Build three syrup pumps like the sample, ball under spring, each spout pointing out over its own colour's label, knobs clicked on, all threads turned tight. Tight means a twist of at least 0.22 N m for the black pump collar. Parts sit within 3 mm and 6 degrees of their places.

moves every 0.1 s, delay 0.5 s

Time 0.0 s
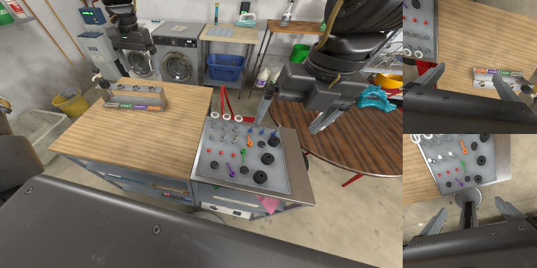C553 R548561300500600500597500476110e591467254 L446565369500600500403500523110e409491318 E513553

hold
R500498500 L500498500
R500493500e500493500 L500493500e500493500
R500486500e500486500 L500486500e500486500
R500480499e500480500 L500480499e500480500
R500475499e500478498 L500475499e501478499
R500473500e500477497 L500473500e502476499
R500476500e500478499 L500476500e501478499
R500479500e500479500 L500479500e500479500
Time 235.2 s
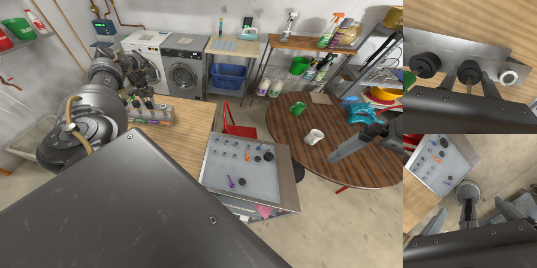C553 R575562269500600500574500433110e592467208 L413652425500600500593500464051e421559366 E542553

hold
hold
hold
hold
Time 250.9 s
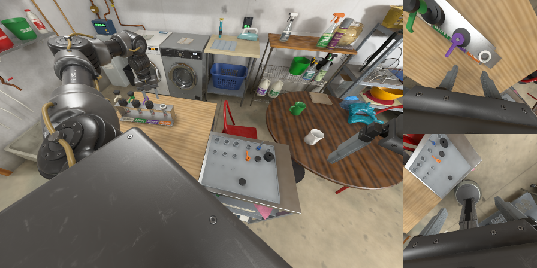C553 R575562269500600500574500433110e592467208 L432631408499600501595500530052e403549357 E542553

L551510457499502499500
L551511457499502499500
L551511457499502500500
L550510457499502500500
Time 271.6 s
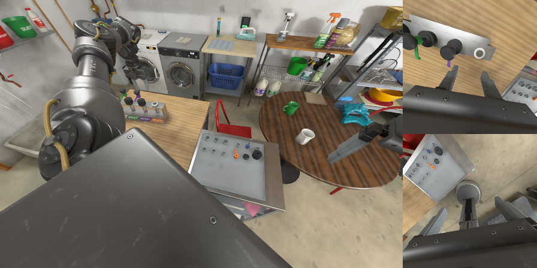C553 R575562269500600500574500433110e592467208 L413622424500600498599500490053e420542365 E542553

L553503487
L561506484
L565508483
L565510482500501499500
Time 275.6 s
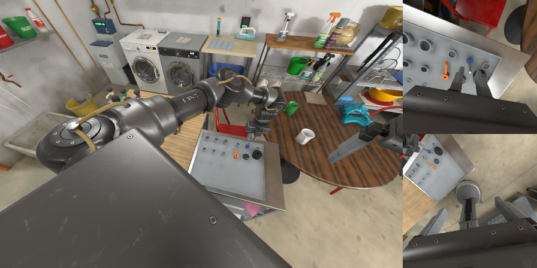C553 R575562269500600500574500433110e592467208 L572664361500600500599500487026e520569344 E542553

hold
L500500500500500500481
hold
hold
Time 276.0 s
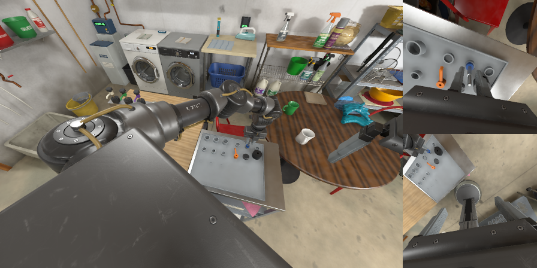C553 R575562269500600500574500433110e592467208 L572673361500600500599500487026e522575340 E542553

hold
hold
hold
L500500500500500500497
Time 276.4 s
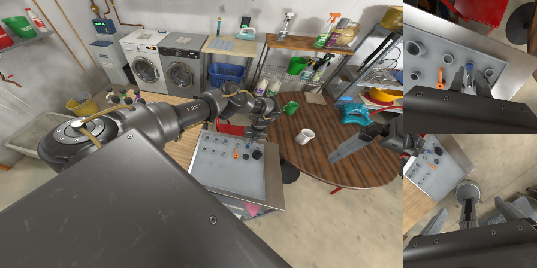C553 R575562269500600500574500433110e592467208 L572673361500600500599500487018e522575340 E542553

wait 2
L500490500500500500497
L499480500
L493473503e486475521
L486472506
L474472511
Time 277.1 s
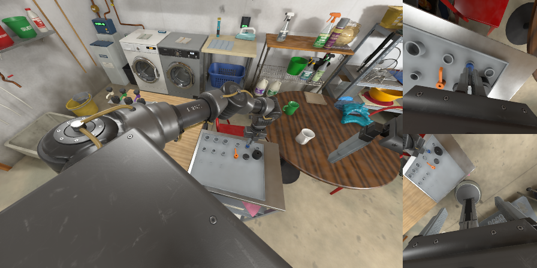C553 R575562269500600500574500433110e592467208 L572673361500600500599500487009e522575340 E542553

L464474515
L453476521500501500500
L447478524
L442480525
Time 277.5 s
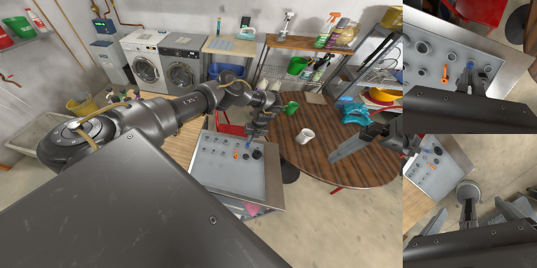C553 R575561269500600500574500433110e591467208 L570663362500600500599500487009e517566348 E542553

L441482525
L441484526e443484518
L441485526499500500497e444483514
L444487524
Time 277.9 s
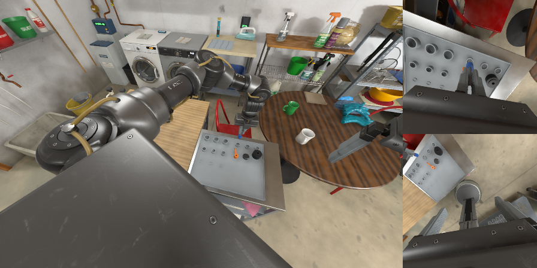C553 R575561269500600500574500433110e592467208 L552653370500600501599500486009e497557362 E542553

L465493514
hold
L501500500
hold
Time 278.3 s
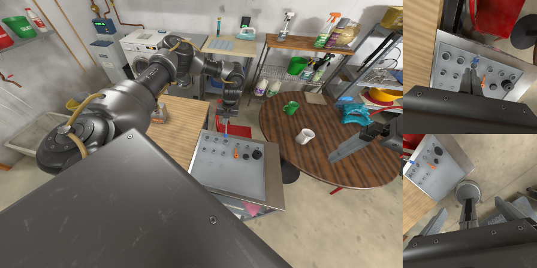C553 R575562269500600500574500433110e592467208 L527646381500600500599500486001e473551371 E542553

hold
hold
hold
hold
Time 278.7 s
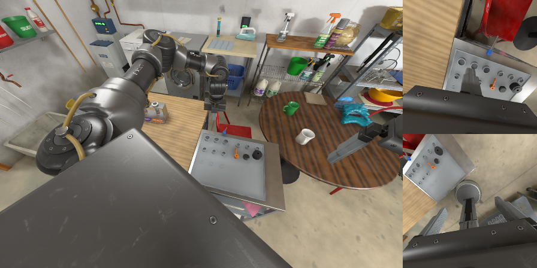C553 R575562269500600500574500433110e592467208 L518644385501600500599499486000e464549372 E542553

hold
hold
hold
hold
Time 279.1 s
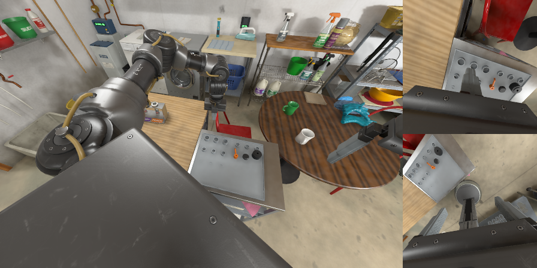C553 R575562269500600500574500433110e592467209 L518644385500600500599500486000e464549372 E542553

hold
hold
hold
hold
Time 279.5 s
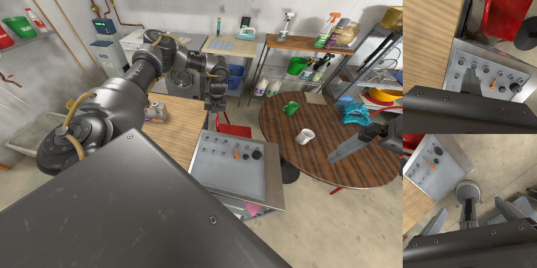C553 R575562269500600500574500433110e592467209 L518644385500600500599500486000e464549372 E542553

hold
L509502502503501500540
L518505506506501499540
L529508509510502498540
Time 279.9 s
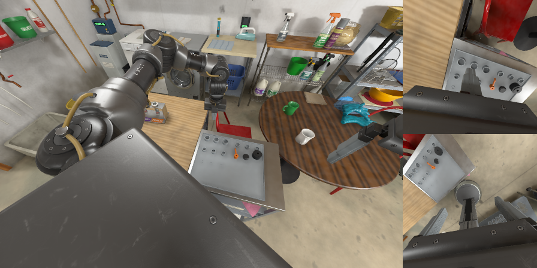C553 R575562269500600500574500433110e592467208 L518644385500600500599500486000e464549372 E542553

L536510511512503498540
L540510512513503498540
L541511512514502498531
L541510512514502497500
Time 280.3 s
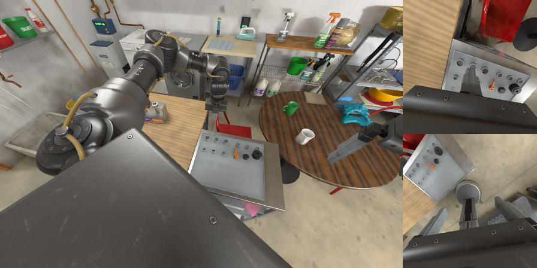C553 R575562269500600500574500433110e592467209 L522645386501600504599500485010e468550372 E542553

L541510512514503497500
L539510513514503497500
L536509512513503497500
L529507509510502497500
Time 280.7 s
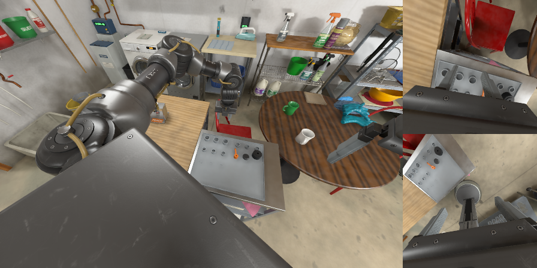C553 R575562269500600500574500433110e592467209 L537650391504598522598500481068e481554369 E542553

L520504506507501498500
L510503503504501499500
L504501501
L501500501
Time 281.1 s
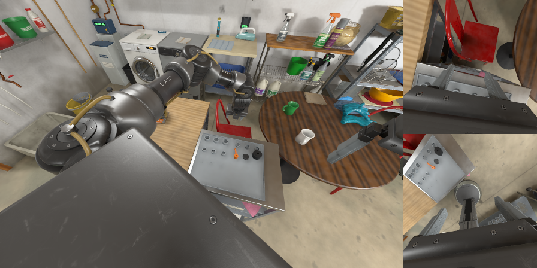C553 R575562269500600500574500433110e592467209 L554654396509591539597500477070e495559363 E542553

hold
hold
hold
hold
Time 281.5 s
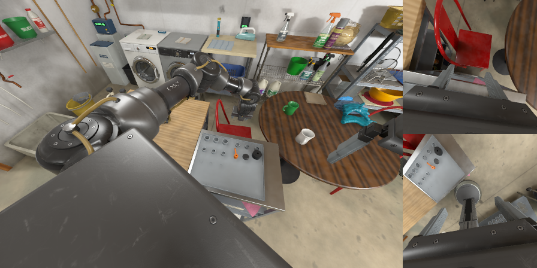C553 R575562269500600500574500433110e592467209 L560655398511589545597500476070e500562360 E542553

hold
L497492494499500500470
L493483486497500501500e494483505
L489473476495500502500e489473508
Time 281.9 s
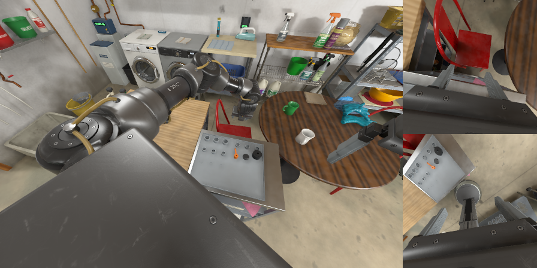C553 R575562269500600500574500433110e592467209 L560655398511588545597500476070e500562360 E542553

L485466468492500502500
L484461464491500502500
L484460464491500502500
L484460464491500503500e489464502
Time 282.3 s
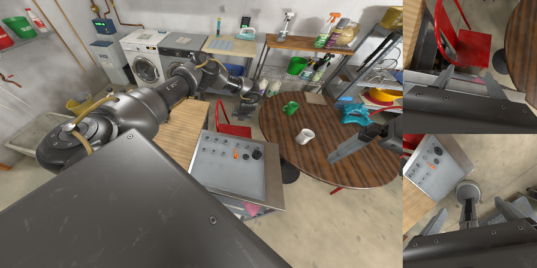C553 R575562269500600500574500433110e592467208 L559652395511589544597500476068e498558361 E542553

L483461464491500503500e491459499
L484460463491500503500e491455496
L484460463491500503500e491453493
L483460463491500503500e490456492
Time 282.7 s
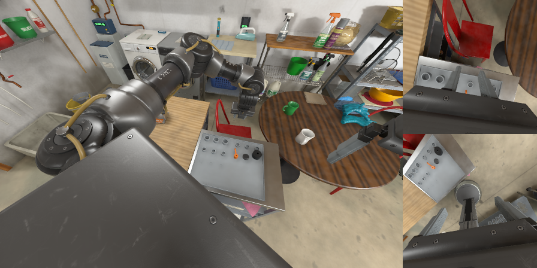C553 R575562269500600500574500433110e592467209 L553637381509594534597499476040e492547365 E542553

L483460463491500503500e488462492
L483460464490499503500e487462490
L484461465490499503500e485465490
L485462466491500503500e485471491
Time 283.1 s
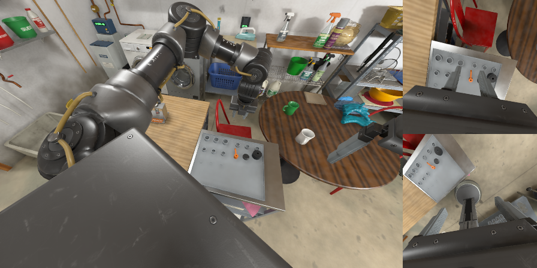C553 R575562269500600500574500433110e592467208 L546620366506597522597499475040e488528363 E542553

L486465468492501502500
L490474476494500502500
L493483484496500501500
L497493492497500501500
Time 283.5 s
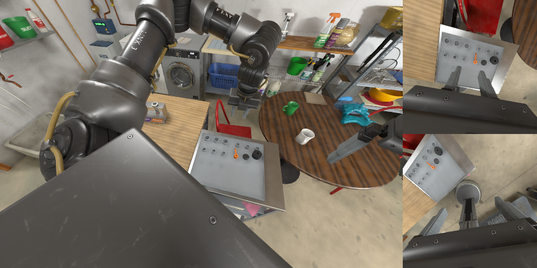C553 R575562269500600500574500433110e592467209 L539604351503599510597500476040e482512360 E542553

hold
L501500500
hold
hold
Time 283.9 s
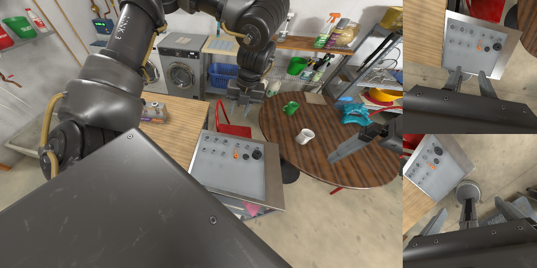C553 R575562269500600500574500433110e592467209 L534592341501600502597500476040e477505358 E542553

hold
E492499
E470495
E437490
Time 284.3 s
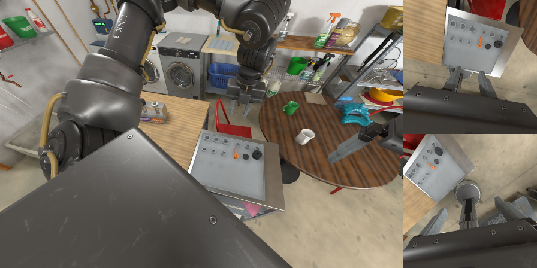C553 R575562269500600500574500433110e592467208 L534592340500600500597500476040e477505357 E542553

E404485
E378481
E367480
E371480
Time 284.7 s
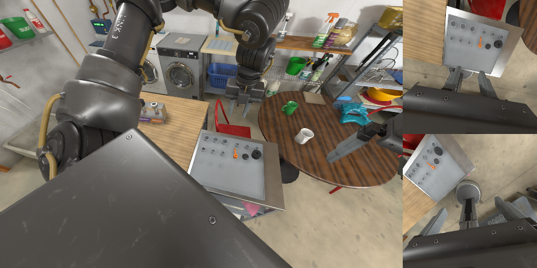C553 R574562272500600500577500436110e593467212 L530592342500600500598500479040e473505356 E540553

E391483
E424488
hold
hold
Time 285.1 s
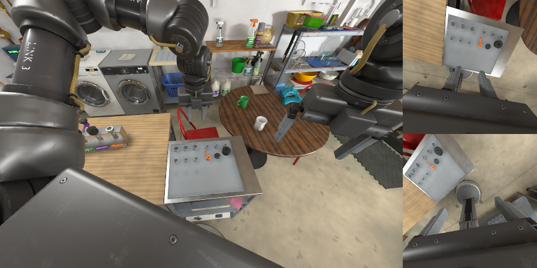C549 R548563300500600500597500476110e591469254 L478593343500600500597500525040e420507331 E513549

hold
hold
hold
hold
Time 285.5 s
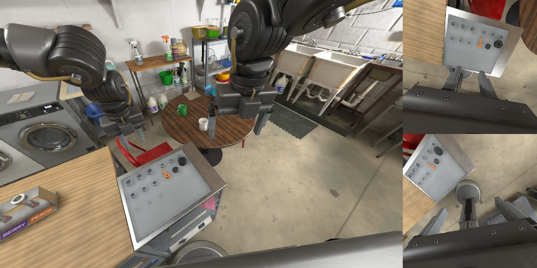C545 R518565312500600500599500515110e575470286 L437594326500600500580500559040e387508292 E491545

hold
B499500502
B497500509
B493500519
B490500530
R498499497 L498499497 B486500539
B483499548
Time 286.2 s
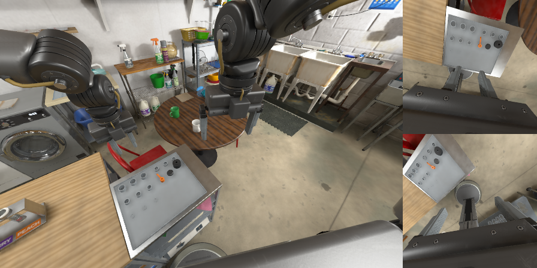C545 R516565312500600500599500517110e574470288 L435594324500600500579500561040e386508290 E490545

B480499557
L499499498 B478499563
B475498569
R500500499 B473498575
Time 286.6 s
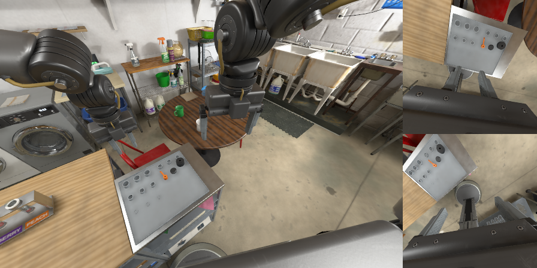C545 R516565312500600500599500517110e573470287 L435594324500600500579500561040e385508287 E490545

B472498577
B472498578
L500500499 B471498581
B471498582
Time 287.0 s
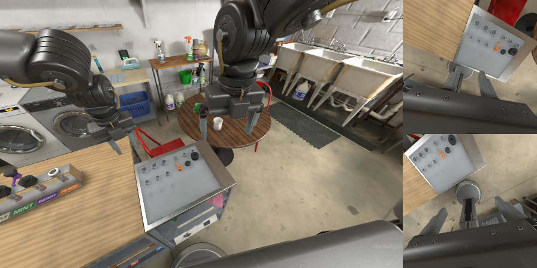C545 R516565312500600500599500517110e572470288 L435594324500600500579500561040e384508285 E490545

B471498580
B472498578
B474498572
B476498567
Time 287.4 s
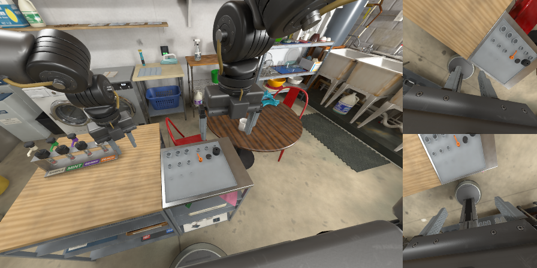C545 R516565312500600500599500517110e572470288 L435594324500600500579500561040e384508285 E490545

B478498560
R502500502 L502500501 B481499553
B484499545
L502500501 B487499536
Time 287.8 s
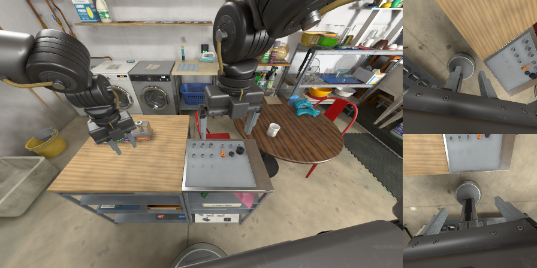C545 R516565312500600500599500517110e572470288 L434594324500600500579500561040e384508285 E490545

B490499528
B494499518
R502500501 L501500502 B497499508
B500499506
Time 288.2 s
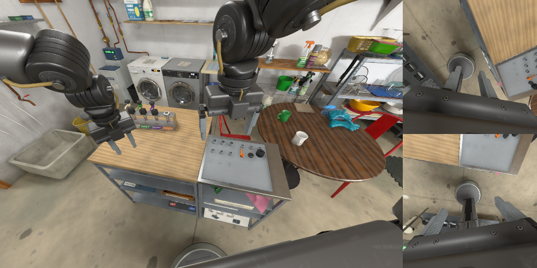C545 R516565313500600500599500517110e573470288 L434594324500600500579500561040e385508288 E490545

L502500502 B503499512
B505499522
L498500500 B506499533
R496500500 B508500542
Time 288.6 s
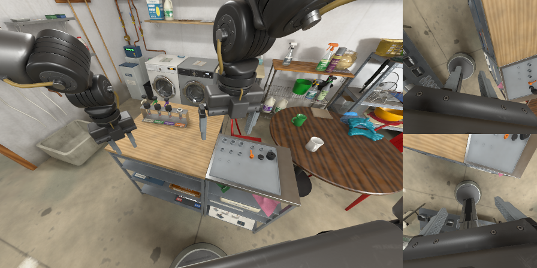C545 R516564313500600500599500517110e574470288 L435594324500600500579500561040e386508290 E490545

B510500550
B511500556
L500501500 B512500563
B514500570
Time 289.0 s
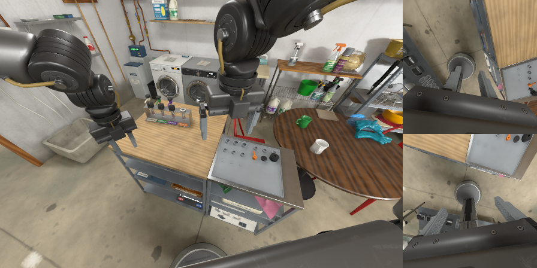C545 R516565313500600500599500517110e572470289 L435594324500600500579500561040e384508289 E490545

L500500499 B515500575
B516501581
B516501584
R498500499 L498500499 B517501586
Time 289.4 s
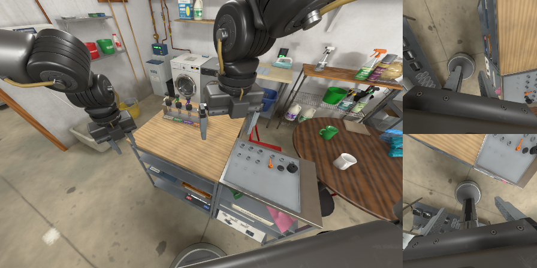C545 R516565313500600500599500517110e572470290 L435594324500600500579500561040e384508288 E490545

B517501586
L500499499 B517501588
B517501585
B516501582
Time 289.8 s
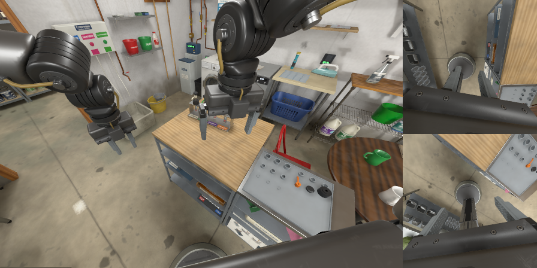C545 R516565313500600500599500517110e571470291 L434594324500600500579500561040e383508287 E490545

B516501579
B515501574
B514501568
L501500500 B512501560
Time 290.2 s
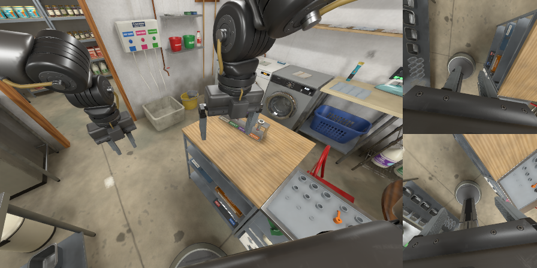C545 R516565312500600500599500517110e572470290 L434594324500600500579500561040e383508287 E490545

B510500552
L502499499 B509500544
B507500535
B505500525
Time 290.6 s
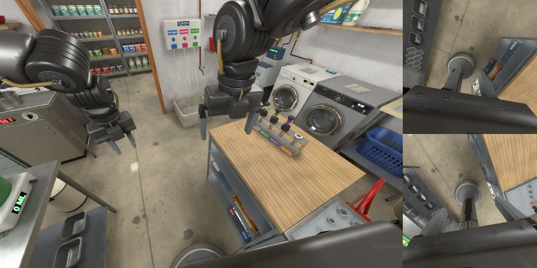C545 R516565312500600500599500517110e572470290 L434594324500600500579500561040e384508287 E490545

R502500500 L501500500 B503500516
L502500500
B504500500
L502499500 B508500498
